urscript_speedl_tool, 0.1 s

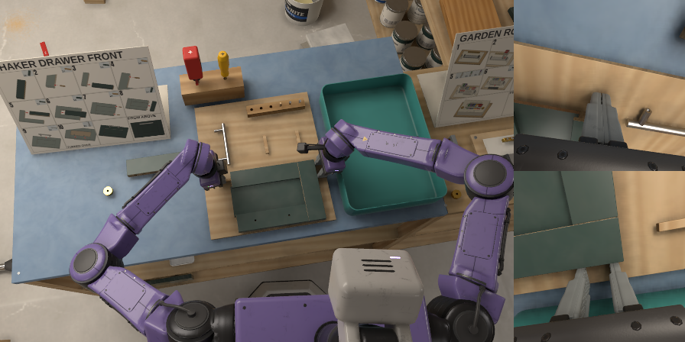R 182 1178 427, -14 99 -3, -16 0 99, 29. L -113 1179 391, 21 98 4, -18 0 98, 0. Base. Camera 2066, 0 94 34, 100 0 0

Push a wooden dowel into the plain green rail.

speedl(in_tool([0.000, 0.000, 0.000, 0.00, 0.00, 0.00]), a=5) # right
rq_move(177) # right
speedl(in_tool([-0.012, -0.001, -0.106, 0.02, 0.01, 0.08]), a=5) # left
rq_move(214) # left
set_base([0.000, 0.000, 0.00])
